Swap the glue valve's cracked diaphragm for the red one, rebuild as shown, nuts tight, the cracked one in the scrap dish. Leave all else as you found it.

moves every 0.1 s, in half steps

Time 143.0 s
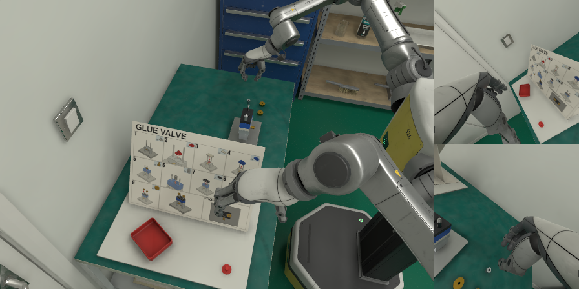C550 R541698508499600500402499520025t515530634i526571636m507572635r489543571e639619541 L522638324500600500597500477104t509510633i525388635m507387635r489387631e608620262

R487458399500486498500e454474471
R485478391498484500500e441478465
R485490389498482500500
R485496389500482500500
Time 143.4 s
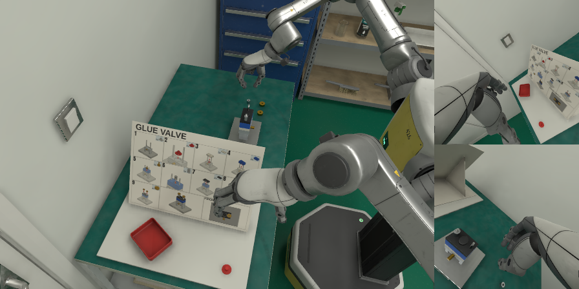C550 R537692487500600500400500509025t515530634i526571636m507572635r489543571e629614535 L522638324500600500597500477104t509510633i525388635m507387635r489387631e608620262

R485500387500484500500
R486504393500484500500e433488451
R488508405498486500500e439492452
R492514428498488502500e451498462
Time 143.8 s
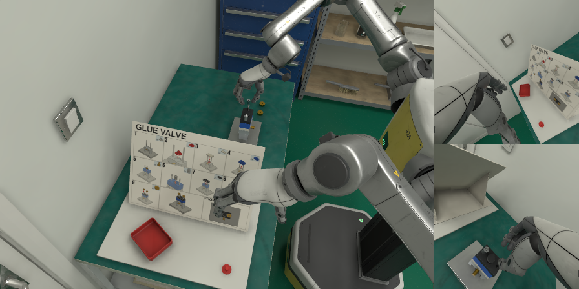C550 R534693465500600500400500498025t515530634i526571636m507572635r489543571e615611525 L522638324500600500597500477104t509510633i525388635m507387635r489387631e608620262

R497518458
R501516482
hold
R502500500
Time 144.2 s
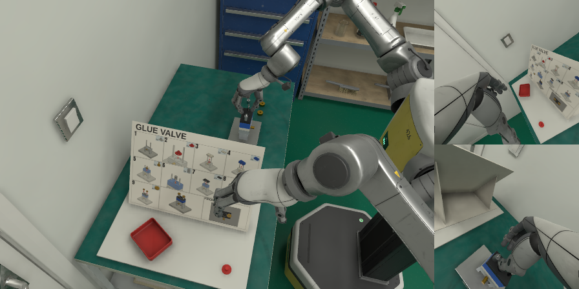C550 R533696459500600500400500495025t515530634i526571636m507572635r489543571e611611522 L522638324500600500597500477104t509510633i525388635m507387635r489387631e608620262

R502498502500498500500
hold
hold
hold
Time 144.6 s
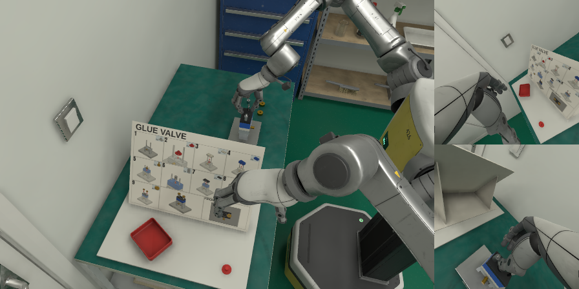C550 R533696459500600500400500494025t515530634i526571636m507572635r489543571e611611522 L522638324500600500597500477104t509510633i525388635m507387635r489387631e608620262

R502508502
R504520501
R504534501
R502542502
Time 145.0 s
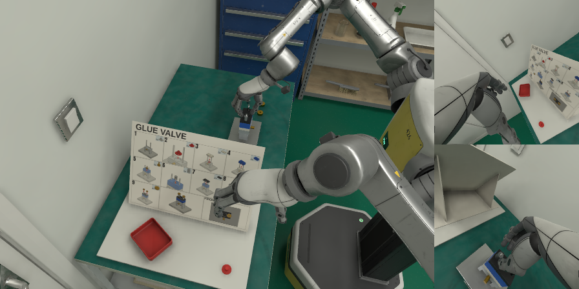C550 R533702459500600500400500494025t515530634i526571636m507572635r489543571e609613522 L522638324500600500597500477104t509510633i525388635m507387635r489387631e608620262

R502536502
R502522502
R502510502
hold
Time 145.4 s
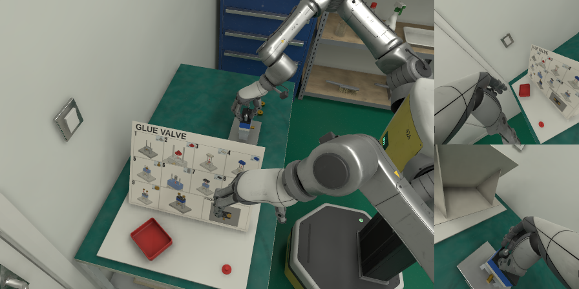C550 R533706459500600500400500494025t515530634i526571636m507572635r489543571e607616521 L522638324500600500597500477104t509510633i525388635m507387635r489387631e608620262

hold
hold
Rt500502500i500496500m500497500
Rt501504500i500495500m500495500
Ri500494500m500495500
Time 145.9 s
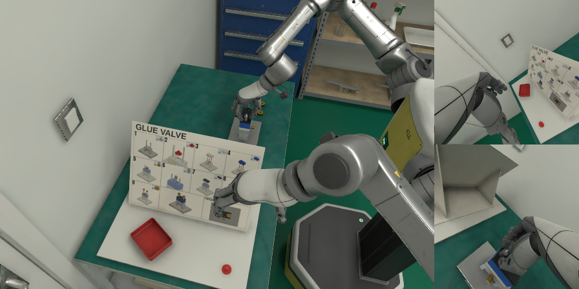C550 R533706459500600500400500494019t516532634i526567636m507568635r489543571e607616521 L522638324500600500597500477104t509510633i525388635m507387635r489387631e608620262

Rt500503501i500494500m500495500
Rt500503501i500494500m500495500
Rt501504500i500494500m500495500
Rt501506500i500494500m500495500
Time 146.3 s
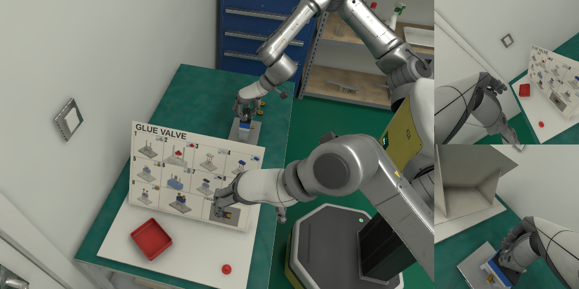C550 R533706459500600500400500494009t516536635i526561636m507562635r489543571e607616521 L522638324500600500597500477104t509510633i525388635m507387635r489387631e608620262

Rt501506500i500494500m500495500
Rt500501500i500499499m500495500
R502496502t501504498i499496498m500498499
R504488501t501509497i498495498m500497498r500500498
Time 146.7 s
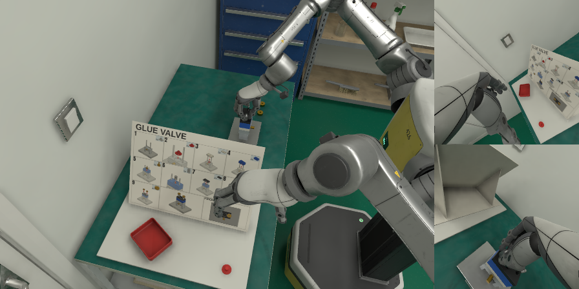C550 R533706459500600500400500494006t516536635i526559636m507559636r489543571e607616521 L522638324500600500597500477104t509510633i525388635m507387635r489387631e608620262

R504474501t501511497r500500497
R504452501t501510497r500500497
R503438506500502500500t501509498i499494498m499496498r500500497
R504436522500504500500t501509498r500500497e530476509
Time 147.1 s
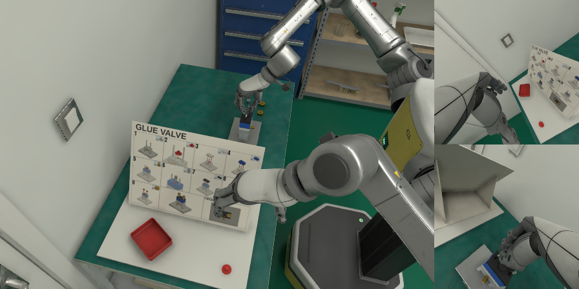C550 R533696459500600500400500495005t516538635i526559636m507560636r489543567e610612522 L522638324500600500597500477104t509510633i525388635m507387635r489387631e608620262

R507444541500508500500t501509498r500500497e538482518
R510464571500514500500e548494530
R514486595498518498500t501509497i498494498r500501497e551506538
R517500609498522498500t501510497r500501497e554514543
